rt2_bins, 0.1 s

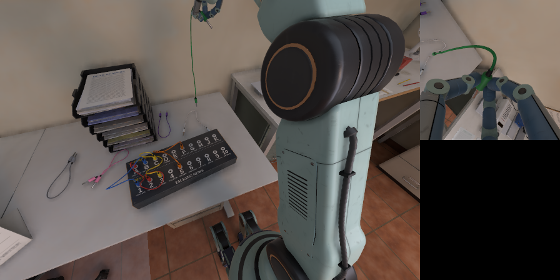R 657 -19 1287, 70 -13 -70, 27 -86 43, 6, tips 0 -22 146, 4 2 146, -6 2 148. Base. Camera 54 184 1394, 58 -21 -79, -34 -94 0

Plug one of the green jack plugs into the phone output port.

0 128 128 128 128 128 128 229 128 128 128 128 128 128 128 128 128 128 128 128
